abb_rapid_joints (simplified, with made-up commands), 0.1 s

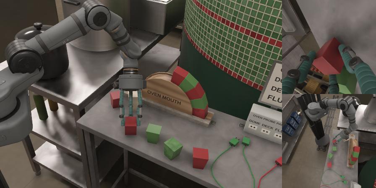R joints -42 34 61 90 -61 68 42, 521 -22 54, -22 -60 -77, 28 72 -64, 58. Torso joints 936. Base. Camera 243 -755 819, 32 72 -62, 92 -38 3
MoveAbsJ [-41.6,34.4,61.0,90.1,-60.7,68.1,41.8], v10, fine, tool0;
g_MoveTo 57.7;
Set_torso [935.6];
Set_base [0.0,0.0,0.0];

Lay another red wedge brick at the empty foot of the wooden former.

MoveAbsJ [-41.4,34.1,58.8,90.7,-60.6,69.6,40.1], v100, fine, tool0;
g_MoveTo 46.3;
Set_base [0.1,-0.1,0.0];
